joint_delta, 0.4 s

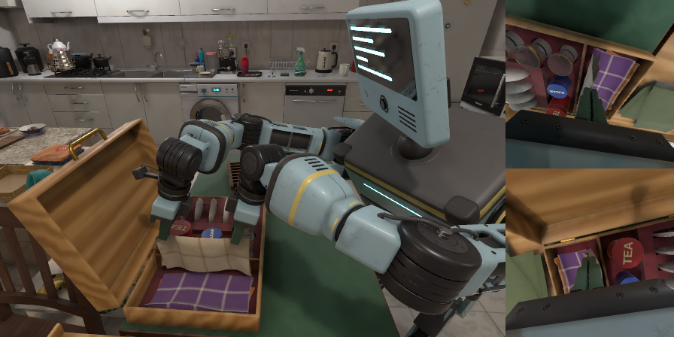R joints 138 26 -92 69 83 -93 -106, 682 -218 944, 26 -16 -95, -53 -85 -1, 2. L joints 137 -3 -85 76 -92 85 -132, 538 -125 941, 25 -17 -95, 54 84 -1, 2. Torso joints 288. Base. Camera 736 342 1386, -41 -79 -46, -88 47 -1

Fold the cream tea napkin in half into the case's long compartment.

R492484481486502522505498 L484518489517488486498498 B500500500
